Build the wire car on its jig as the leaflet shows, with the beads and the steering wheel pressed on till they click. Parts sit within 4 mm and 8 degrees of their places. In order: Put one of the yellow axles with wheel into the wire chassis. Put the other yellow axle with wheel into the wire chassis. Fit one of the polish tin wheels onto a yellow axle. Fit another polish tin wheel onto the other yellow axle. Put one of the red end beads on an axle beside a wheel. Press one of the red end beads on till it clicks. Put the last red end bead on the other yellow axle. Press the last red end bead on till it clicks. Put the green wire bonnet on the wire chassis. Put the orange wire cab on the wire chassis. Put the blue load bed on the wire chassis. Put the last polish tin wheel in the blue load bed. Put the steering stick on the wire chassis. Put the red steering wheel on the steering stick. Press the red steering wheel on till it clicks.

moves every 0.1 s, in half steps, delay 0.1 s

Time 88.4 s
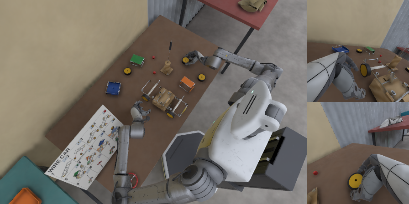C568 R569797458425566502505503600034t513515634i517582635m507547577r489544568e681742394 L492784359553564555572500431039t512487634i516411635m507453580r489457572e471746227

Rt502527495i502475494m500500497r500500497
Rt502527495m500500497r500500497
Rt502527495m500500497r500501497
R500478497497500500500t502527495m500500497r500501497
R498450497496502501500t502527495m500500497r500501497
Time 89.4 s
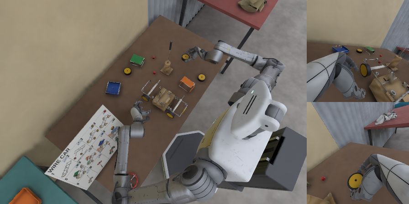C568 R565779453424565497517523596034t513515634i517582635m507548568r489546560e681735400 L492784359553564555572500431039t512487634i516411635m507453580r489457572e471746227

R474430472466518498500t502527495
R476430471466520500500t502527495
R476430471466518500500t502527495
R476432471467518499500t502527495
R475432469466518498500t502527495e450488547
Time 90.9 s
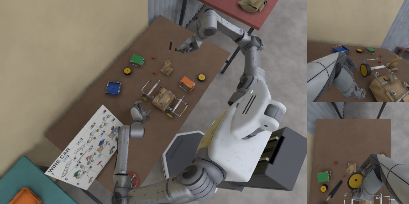C568 R547733432420557482551581529034t513515634i517582635m507548568r489546560e650721427 L492784359553565555573500431039t512487634i516411635m507453580r489457572e471746227

R472540469466518505500t502527495e478536494
R470572470469518505500t502527495e483566480
R471594471474516505500t502527495e488578469
R474602472476516505500t502527495
R476604471476514505500t502527495
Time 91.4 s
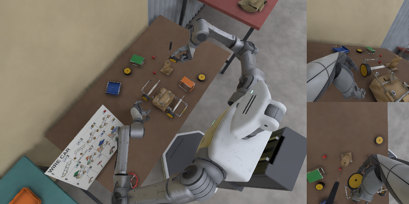C568 R538751424414548481550587495034t513515634i517582635m507548568r489546560e646734423 L492784359553565555572500431039t512487634i516411635m507453580r489457572e471746227

R475604473476514505500t502527495
R475604473478514504500t502527495
R474604475479516505500t502527495e488574449
R471600474481514504500t502527495
R467588475484512505500t502527495
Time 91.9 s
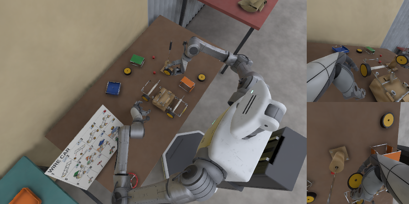C568 R531778418410541483544585472034t513515634i517582635m507548568r489546560e644752411 L492784359553565555573500431039t512487634i516411635m507453580r489457572e471746227

R461562477490508503500t502527495
R457538482t502527495
R467516489t502527495
Rt502527495
Rt502527495
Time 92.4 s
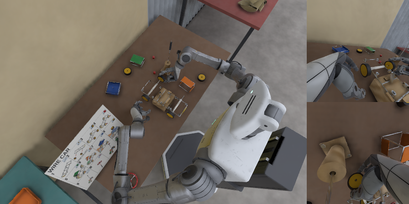C568 R522788414409539484542584466034t513515634i517582635m507548568r489546560e637758408 L492784359553564555572500431039t512487634i516411635m507453580r489457572e471746227

Rt502527495 L503498498
Rt502527495
Rt502527495
R499498498t502527495
R498500497498500501500t502527495
R495502494497500502500t502527495
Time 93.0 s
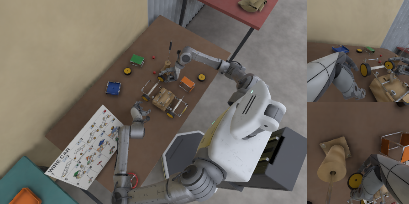C568 R523788414409539484542584466034t513515634i517582635m507548568r489546560e637758408 L492784359553564555572500431039t512487634i516411635m507453580r489457572e471746227

R493500490t502527495
R492498486t502527495
R491498484t502527495
R490498483t502527495
R487498479t502527495
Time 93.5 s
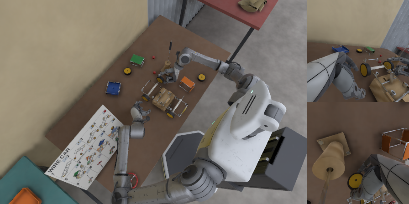C568 R521788412409538484541584465034t513515634i517582635m507548568r489546560e636759407 L492784359553564555572500431039t512487634i516411635m507453580r489457572e471746227

R484498475t502527495
R483498473t502527495
R485498476t502527495e480512493
R491498484t502527495
Rt502527495
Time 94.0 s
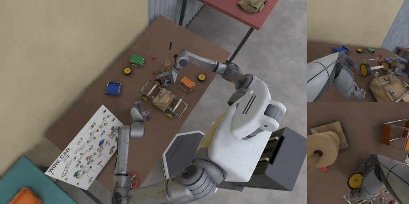C568 R516788406409538484542584465034t513515634i517582635m507548568r489546560e632761405 L492784359553564555572500431039t512487634i516411635m507453580r489457572e471747227

Rt503527495
Rt503527495
Rt503527495
Rt502524495i502477495
Rt501511499i501490499
Rt500499500i500500501
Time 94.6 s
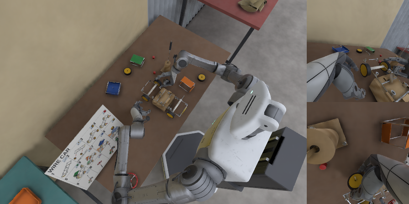C568 R516788406409538484541584465034t513515634i517582635m507548568r489546560e632761406 L492784359553564555572500431039t512487634i516411635m507453580r489457572e471746227

Ri500501500
Rt500499500
Ri500500499
Rt500499500i500501500
Rt499495500i500506500m500499502r500499502
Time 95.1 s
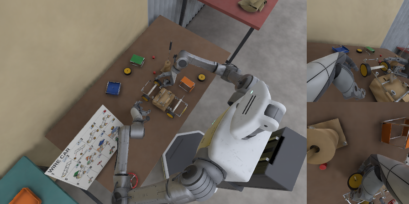C568 R516788406409538484541584465038t512513634i517585635m507548568r489546560e632761406 L492784359553564555572500431039t512487634i516411635m507453580r489457572e471746227

Rt499492500i500512500m500499506r500499505
Rt499490500i500512500m500498508r500497507
Rt499491500i500510500m500499508r500498507
Rt499495500m500500506r500499506
hold
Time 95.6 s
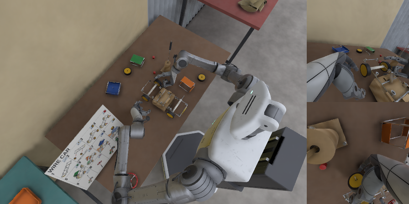C568 R516788406409538484541584465056t510501634i517600636m507546577r489543568e632761406 L492784359553564555572500431039t512487634i516411635m507453580r489457572e471746227

hold
Ri499501500
Rm500500501
R502498499
R516486501
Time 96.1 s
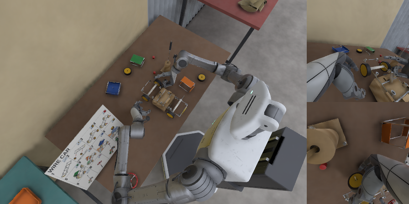C568 R516788406409538484541584465058t510500634i516601636m507547580r489543571e632761406 L492784359553564555572500431039t512487634i516411635m507453580r489457572e471746227

R534466505
R551444512
R559430516
R560418521
R558412522e539460523
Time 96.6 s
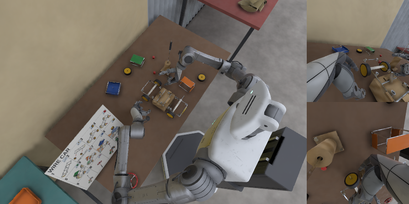C568 R525778408409538484541584465058t510500634i516602636m507547580r489543571e640756409 L493784359553564555572500431039t512487634i516411635m507453580r489457572e471746227

R558408522e537458523
R558406522e537454523
R562408524500498500500e538450522
R565410524503498500500
R574422520510494500500
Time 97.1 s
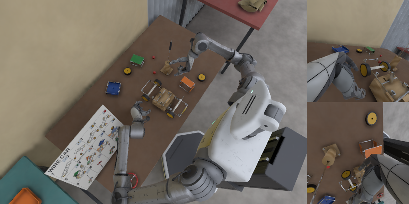C568 R542753415409538484542584466058t510500634i516602636m507547580r489543571e653742415 L493784359553564555572500431039t512487634i516411635m507453580r489457572e471746227

R586440516520490500500
R590464511527486500500
R586486506533484501500
R578504502534482500500e571488455
R573516498534482500500
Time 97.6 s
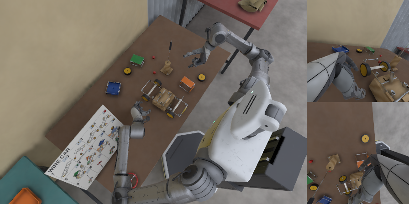C568 R563743419411542483544589489058t510500634i516602636m507547580r489543571e673732409 L493784359553564555572500431039t512487634i516411635m507453580r489457572e471746227

R569520496534484500500
R569522496536484498500
R569520496536484498500
R571520495536484498500
R569520496534484500500
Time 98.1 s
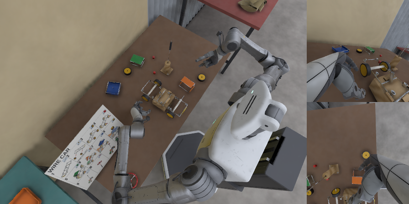C568 R581749419413547484543587523058t510500634i516602636m507547580r489543571e690733391 L493784359553564555572500431039t512487634i516411635m507453580r489457572e471746227

R569522496534484500500
R569522496536484498500
R569520496536484498500
R569520496534484500500
R569522496534484500500
